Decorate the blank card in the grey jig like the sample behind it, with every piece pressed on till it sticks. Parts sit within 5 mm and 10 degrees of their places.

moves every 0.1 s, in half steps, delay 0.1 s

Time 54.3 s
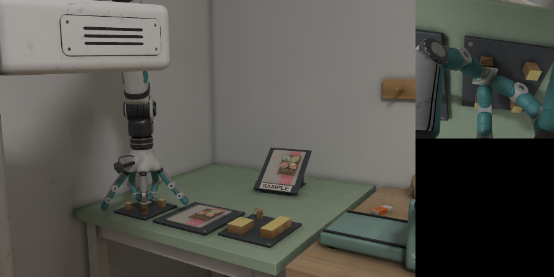C511 R457597542500600500489500599018t500483633i602467637m510514633r490514633l395466636e455449485

R548494495500552500500m499498498l500500499
R556498495500560500500l502501501
R560500495500564500500r501498498l504501503
R560500493500564500500
R560498493500564500500
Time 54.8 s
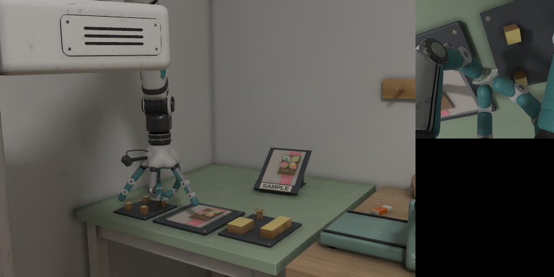C511 R470595541500600500537500593019t500483633i602467638m510514633r490514633l396466636e463447484

R560498493500566500500
R560500493500566498500
R562500493500564498500
R560500495502562500500
R554500495502558500500
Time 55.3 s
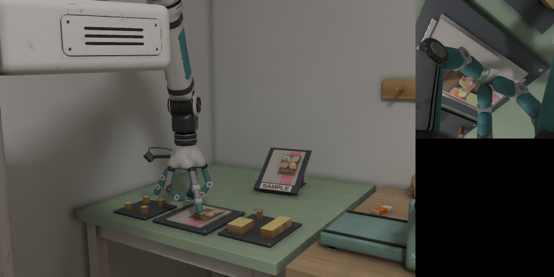C511 R488596539500600500584500554019t500483633i602467638m510514633r490514633l398467638e473449483

R546502495500552500500
R532514494500536498500
R516524496500518498500
R506516498
R502504498500502500500
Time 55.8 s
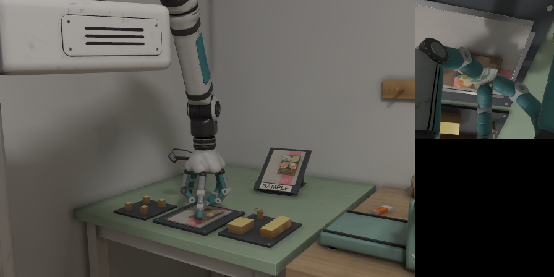C511 R498600539500600500599500515019t500483633i602467638m510514633r490514633l398467638e480454482

hold
hold
R500504496502498500500
R500514496
R500514496500498500500
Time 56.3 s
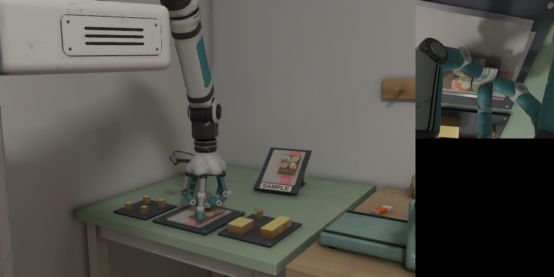C511 R499601539500600500599500515019t500483633i602467638m510514633r490514633l398467638e480455482

R500510498
R498508498
R498506498
R498506498
Rt500503498m499498499r501499500
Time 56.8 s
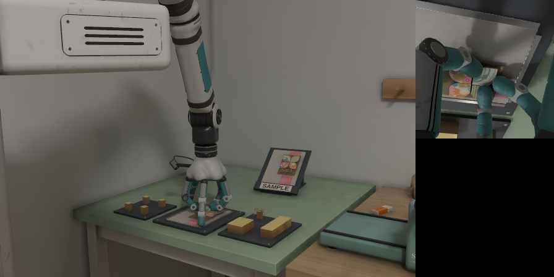C511 R499603539500600500599500516019t500482633i602467638m510514633r490514632l398467638e480458482

R498502498t500501499m500499500r500499500
R498498498t500499500m500501500r500500501
Rm501501500r500501500
Rt500499500r499501500
Rt500498500m501502500r499502500
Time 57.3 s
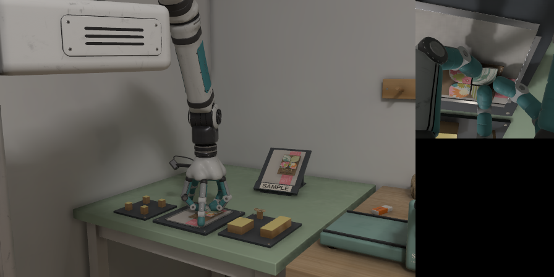C511 R499603539500600500599500516020t500482633i602467638m511514633r490514631l398467638e480458482

Rt500497500m502503500r497503501
Rt500497500r497504501
hold
Rr498503501
hold
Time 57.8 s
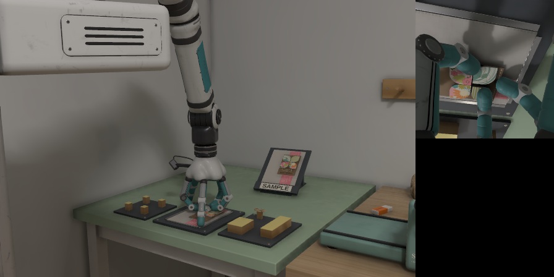C511 R499603539500600500599500516027t500478633i602467638m513517633r487518631l398467638e480458482

R500496498t500498500i501500500m501502500r497504501l499500500
R500486498500504500500t500497500i506498496m502502500r496505502l494498496
R498478496500510502500i508498494r497504501l492498494
R494482496500524502500i505499495m501501500r500500501l495498495
R490494496500540502500i504499496r502498500l496499497
R486500498500552502500i504499496l496499496
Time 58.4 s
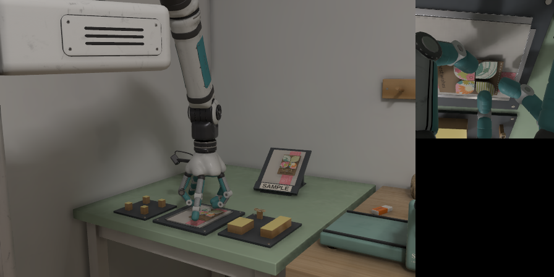C511 R497600538499600500600501498034t500475633i608465633m514519633r484521633l393465634e480455482

R486500498500560502500l495498495
R486500498502562502500i503499498l494498494
R488500498502556502500l495498496
R490500496502544502500l498499498
R492500496500532502500l497499497
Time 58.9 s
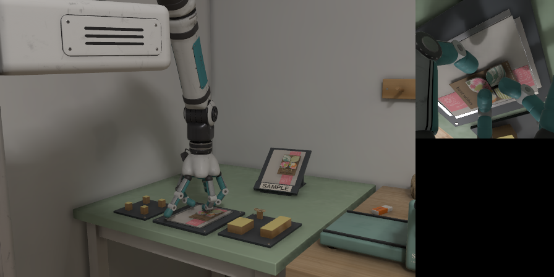C511 R494601539497600501587503451033t500475633i613463629m514519633r486520633l389464631e479454482

R494506496500518500500
R498512498
R500516498
R500514498
hold
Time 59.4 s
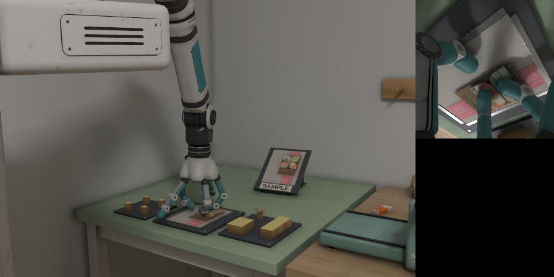C511 R493603538498600502581503441032t500475633i613464629m514519631r485519631l387463629e478456482

hold
R498498496502500502500m501502503r500502503
R502484494
R516484484
R528490476
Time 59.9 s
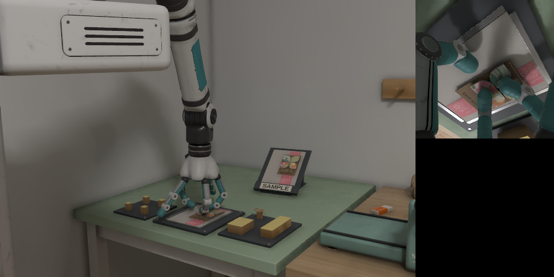C511 R495602537497600502580504441033t500475633i613464629m515520633r485520633l387463629e479454482

R522504480m500500499r500500499
R508512492
R500514498
R498514498
hold
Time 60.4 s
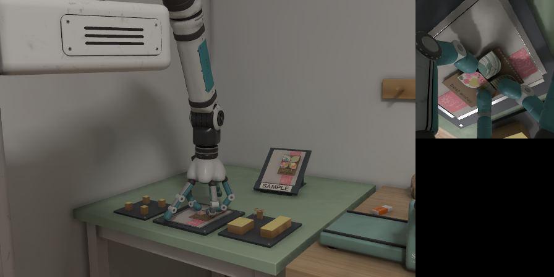C511 R498603535497600502580504441033t500475633i613464629m514519631r485519631l387463629e481455481

Rm501500503r501501503
Rm501501503
hold
Rm501501504r501502504
hold
R496510498500500502500t500502500m501501503r501501503
R496498498498500498500t500505500m498498502r503498502
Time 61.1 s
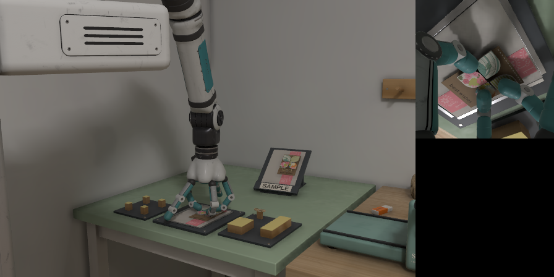C511 R498603535498600502580503441032t500475633i613464629m514519631r485519631l387463629e481455481

R498480498496498496500t500505499m498497501
R506460496498490498500t500501499m499498500r501498500
R516446492500478500500t500503498i499500501m499498498r501498498l502501502
R530460488502462500500i497501503l505502504
R542482487500448500500t500499500i500500499m500501500r501500500l499500500
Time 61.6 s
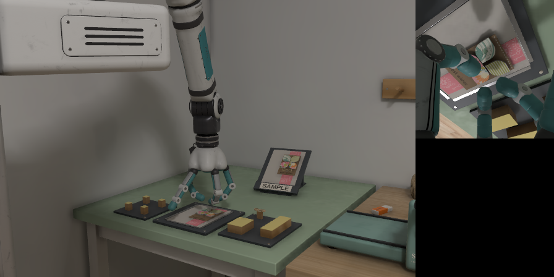C511 R500595534500600500587500451024t500480632i612464630m512517632r488517632l388464630e481449480

R548496485500442500500t500499500i499500500m499499500r501499500l501500500
R550496487500440500500t500499500i498500501l503501502
R550496487500440500500t500501500i499500501
R548494487500440500500i500501500
R548496485500440500500t500501500i501500499l502501502
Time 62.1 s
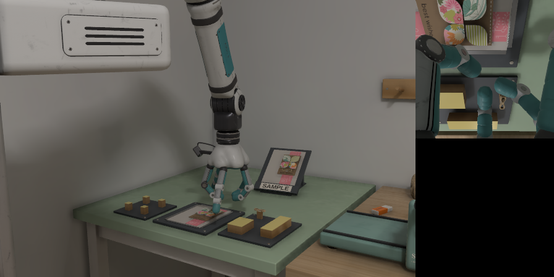C511 R514594531500600500600500505023t500480632i607465635m511516632r489516632l393465633e488448477

R548496485500440498500r500499500
R548496487500440498500t500500501i506498495m500500501r500500501l494498495
R548494487500442500500t500501500i505498496m500499500r500499500l495498496
R542496487500448500500i499500500m499499500r501499500l499500500
R536496490500454500500t500500501i502499498m500500501r500500501l497499498
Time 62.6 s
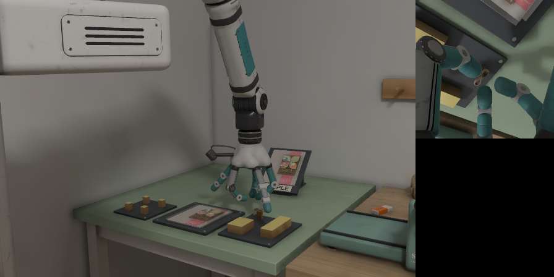C511 R528593527500600500582500558022t500481632i612464630m511515632r489515632l389464631e496449474

R524504490500468500500i503499497
R514510494500482500500i504499496r500501500
R506508496500492500500i503499497
Ri503499497
R500498498502500498500
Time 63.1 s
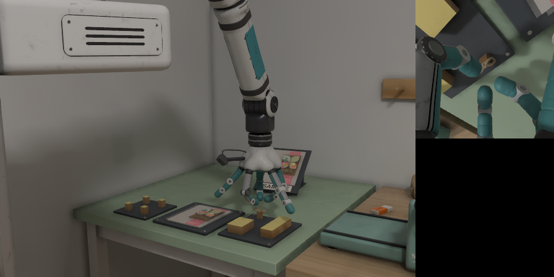C511 R532595526499600499567501574022t500481633i610464632m511515633r489515632l388464630e499452472

hold
R500496498500500500500
hold
hold
R498510498
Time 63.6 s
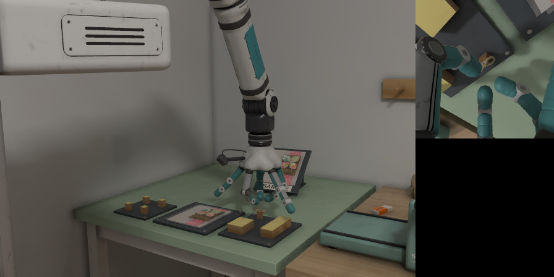C511 R532595526500600500567500574022t500481633i612464630m511515633r489516632l388464630e499452472

R498522498
R500522498
R500516498
R500508498
hold
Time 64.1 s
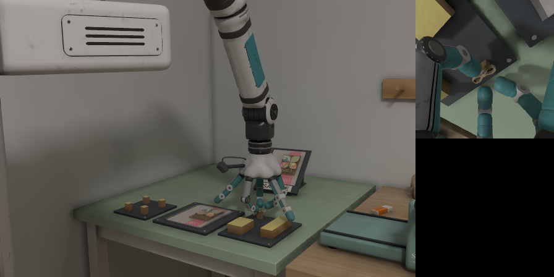C511 R532600526500600500567500574022t500481633i612464630m511515633r489516632l388464630e499456473

hold
Rt500502499i501500499m499498499r501499500
Rt500505499m497496499r502496500
Rt500505500m497496500
Rt500505500m497496500r503496500
Rt500505500i502499498m497496500r503496500
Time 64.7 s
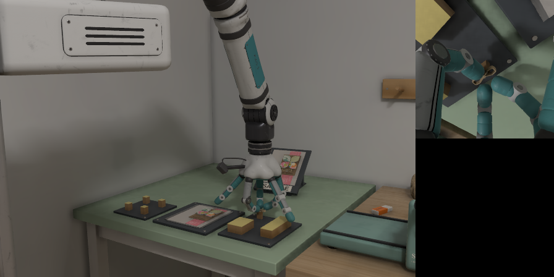C511 R532600526500600500567500574014t500486632i611464631m509512633r491512632l388464630e499457473

Rt500505500m497496500r503496500
Rt500505500m497496500r503496500
Rt500500499m498498500r500500499
Rt500503497i500500499m498498497r502497497l501500500
Ri498501502l503501502
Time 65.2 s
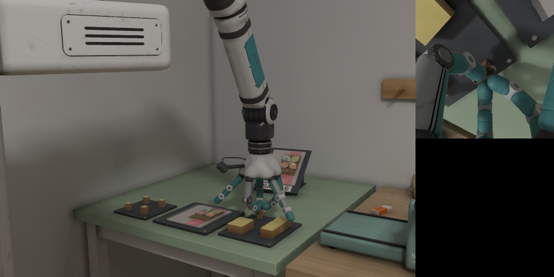C511 R532600526500600500567500574008t500488633i612464630m506509634r493511633l388464630e499457473

Rt500503498i497501503l503501503
Ri498501502m499498498l502500501
hold
hold
R500492498i498500501r501497498l504502503
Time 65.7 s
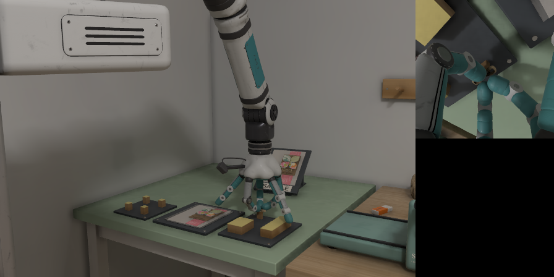C511 R532600526500600500567500574008t500488633i608465634m507509633r493511633l393465634e499457473

R498484498
R490474498
R474470498i497501502l503501502
R444480499i496502503
R416494499
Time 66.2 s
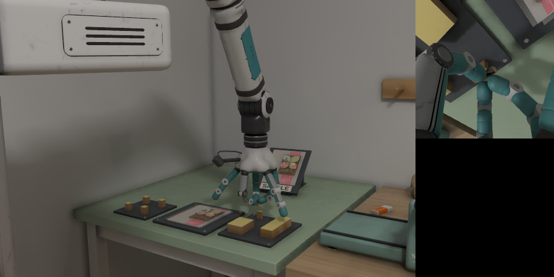C511 R528595526500600500567500574007t500489633i605466636m507510633r493510633l398467638e498452473

R396502499
R388502501
R396502499
R414506499
R446516497
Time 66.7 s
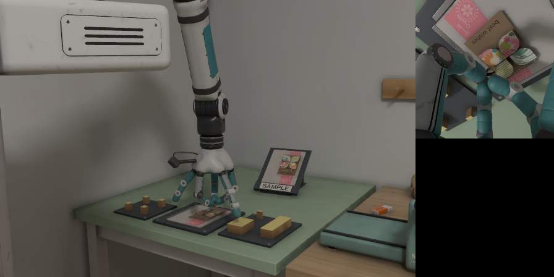C511 R498596527500600500567500574007t500489633i602467638m507510633r493510633l399467638e481445480

R474522498
R490514498
hold
R500498498
hold
R500500498
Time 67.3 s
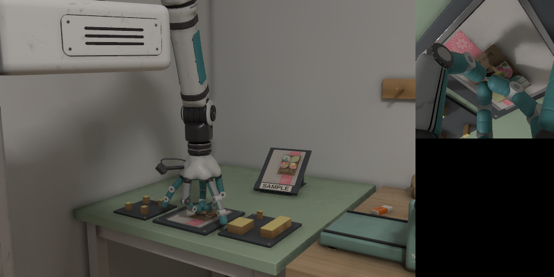C511 R495600527500600500567500574007t500489633i602467638m507510633r493510633l399467638e479447481

R500508498
R500516500
R500516500
R500510498t500502499r501499499
Rt500501500m500499500
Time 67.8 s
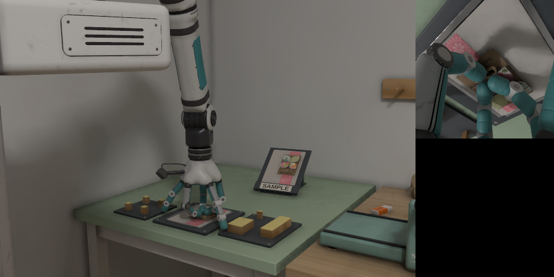C511 R495603528500600500567500574007t500488633i602467638m507509633r493510633l399467638e480450481

Rt500499500m500501500r500501500
Rm501501500
Rr499501500
R498500498t500498500m501502501r499502501
Rt500496500m503504501r497504501
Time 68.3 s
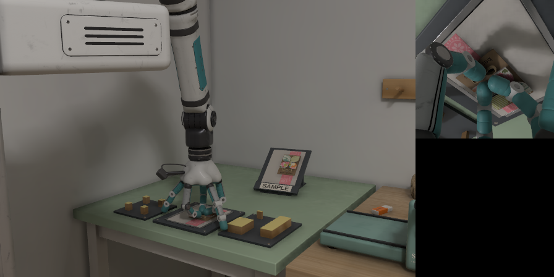C511 R495603528500600500567500574009t500487633i602467638m507510632r492510632l399467638e480451481

Rm503505501r497505501
Rm503505502r497505501
R500498496m503504502
R500488494m503504502r498503502
R496482492
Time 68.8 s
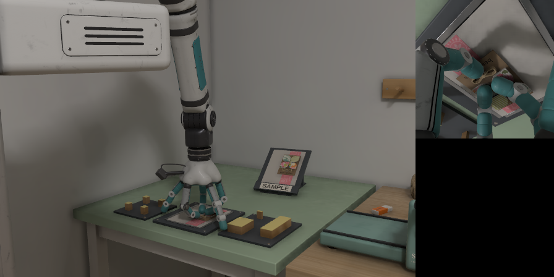C511 R495602527500600500567500574019t500484633i602467638m510515633r489515633l399467638e480450481

R488488488i503499498m500500501r501499501l496499497
R482498482i507498495m499498500r502498500l493497495
R488506484i508497494m498497499r502498499l492497494
R496510492i507498494l493498494
R498512496
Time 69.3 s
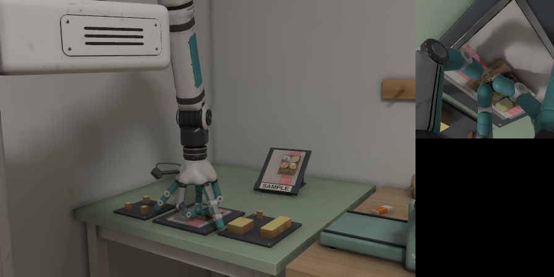C511 R492602525500600500567500574017t500484633i610465632m510514633r490514633l391465633e478448481

R500512498i502499498l497499497
R498510496i503499497
R498508494
Rm501502502
Rm501502503r500502503
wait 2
R498490494m501503504r500503504
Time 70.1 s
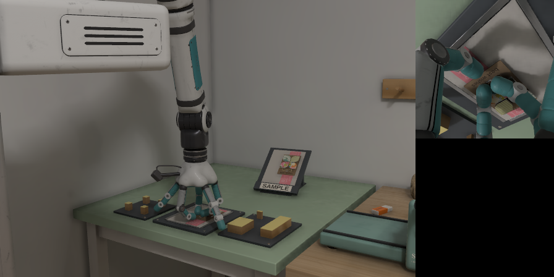C511 R492603525500600501567499574015t500484633i611464631m509512631r491512631l388464629e478449481

R496468492t500498500m502505504r499505504
R488436492t500495500i503499497m504506501r496506501
R478408488t500492500m505506499r495506499
R462392482t500490499m506507498r494507498
R450388475t500489500m506508499r493508499
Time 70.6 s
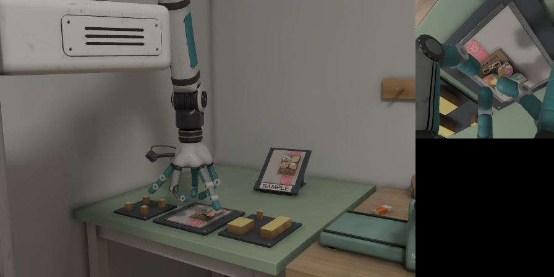C511 R488588523500600500567500574030t500477633i611464631m513519633r487519633l388464629e476437479

R450394475t500489504m507509504r493509504
R456408477t500490507m506509507r494509507
R468432484r496506506
R478456488m502503503
R490478494t500498502
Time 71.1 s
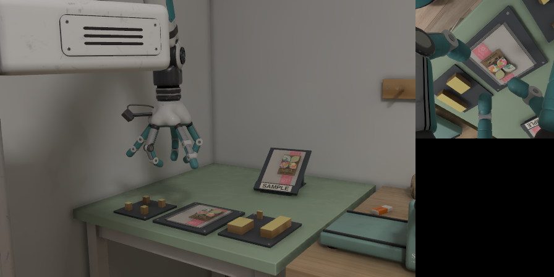C511 R477563518500600500567500574059t500462639i612464630m522530639r478530639l388464629e467411469

R496492496t500499500
Rt500500499
Rt500501499
R500498498500502500500t500502498i501499499m499499498r501499498
R504504502500510500500t500506494m497496494r503496494
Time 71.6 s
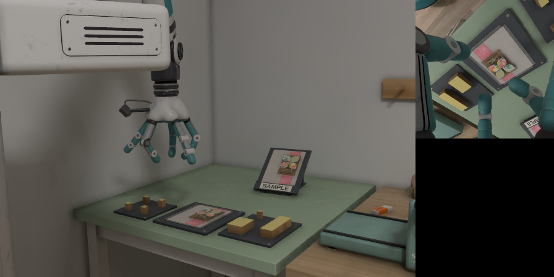C511 R476562517500600500567500574059t500462639i612464630m522531639r478531639l388464629e466410468

R508514508500520500500t500510494m495493494r505493494
R514524516500534500500t500510496m494492496r506492496
R520534522500546502500m498497498r502497498
R522540526500558502500m499498499r501498499
R526544528500564500500r501499499
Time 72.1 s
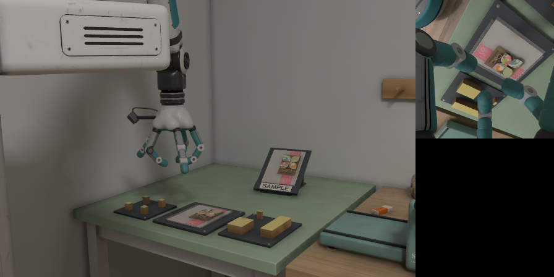C511 R480570523499600499590501544038t500474633i613463629m516523633r484523633l388464629e470419473

R526546530500564500500t500493503i499501501m498497499r502497499l502500502
R524548530502566502500t500492502i500501500m499499500r501499500l499500500
R526546530502566502500t500498499i501500499m498498500r501498500
R526546530502566500500t500506497l499500499
R524546530502564500500t500505497i500499500m499499499l501500500
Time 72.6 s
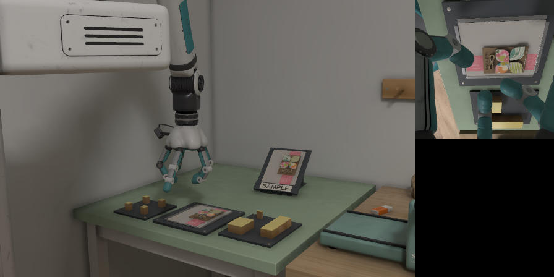C511 R487583531497600500599503489039t500469634i612464629m515521633r485521633l387464629e474432478

R524546528502562502500t500504498i496501504m499499499r501499499l504501503
R522546524502554502500t500502500i499500500m500499500r500499500l499500499
R518546518502544500500t500501500m500499500r501499499l499500500
R508546510502524500500t500501500i499501501m499499500l502501502
R502544502500508500500t500500501i503499497m500500501r500500501l499500500
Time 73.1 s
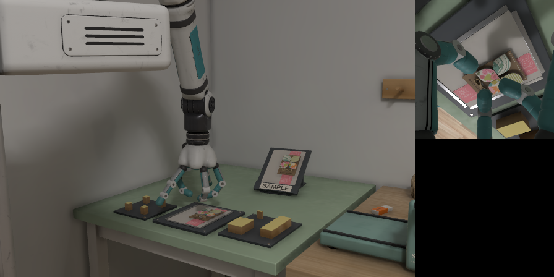C511 R493596539497600502581504442033t500475632i609464633m514520632r486519632l387464629e478448481

R500532498t500501501
R500520498i504499496l498499498
R500514498
R500514496i503499498
Ri502499498
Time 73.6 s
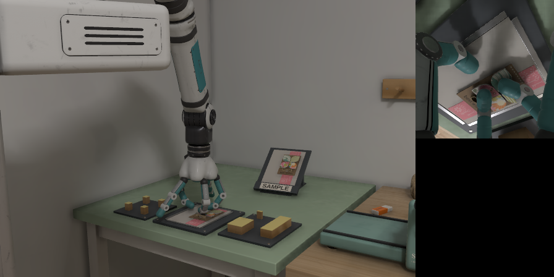C511 R493603539497600502580503441031t500476633i609465633m514519632r485519632l388464629e478456482

Ri504499496
R496510498m501502502r501502502
Rr501503503
Rm502502503
Rm502502503
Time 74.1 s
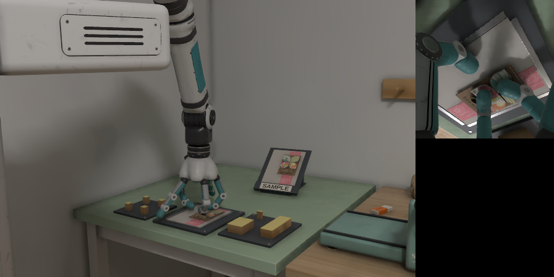C511 R493603539498600501580503441031t500476633i613464629m513519631r486519631l388463629e478457482

R496508496m503502504r500503504
R496496496
R496478494t500498500m504504504r498505504
R494450488t500494500m506507502r495508502
R488422482502500500500t500491502m505507501r494507501
R474410464500500498500t500490506m505507504r494507504
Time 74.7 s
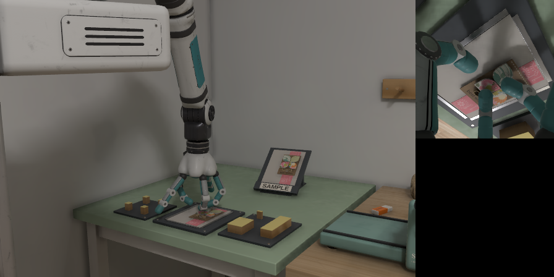C511 R492596538497600502580503441042t500472633i613464629m518524635r484525635l388463629e477446481

R461408446m504505505r495505505
R455410439498500498500
R457412439t500497502
R461420448498500498500t500499500
R467432454
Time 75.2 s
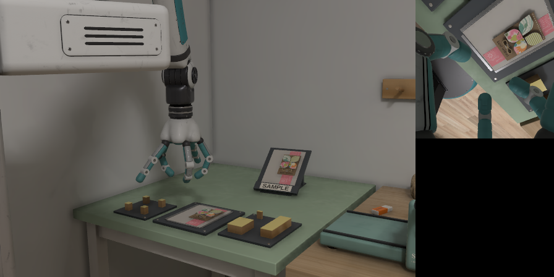C511 R482574525499600502581502441059t500463639i613464629m523531640r478531640l388463629e471422475

R474450466496500500500
R484468478t500499501
R492484488t500499501
hold
hold
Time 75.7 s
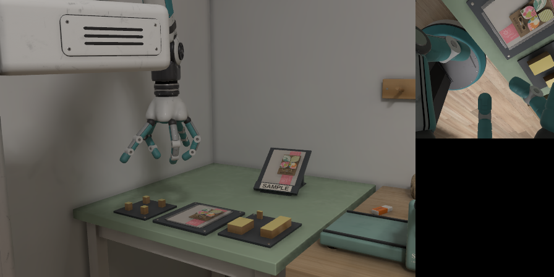C511 R476562517500600500580500441060t500462640i613464629m523531640r478531640l388463629e467410468

hold
hold
hold
hold
hold
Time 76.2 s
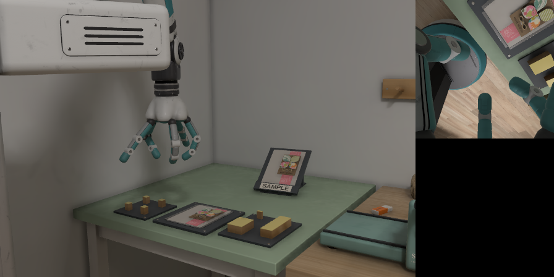C511 R476562517500600500580500441060t500462640i613464629m523531640r478531640l388463629e467410468

hold
hold
hold
hold
hold
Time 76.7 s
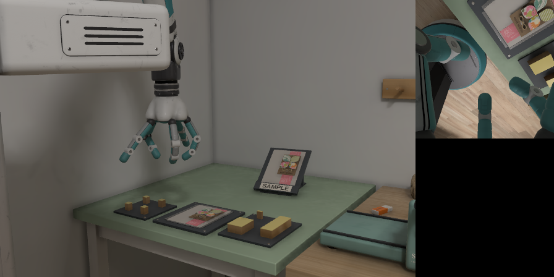C511 R476562517500600500580500441060t500462640i613464629m523531640r478531640l388463629e467410468

done
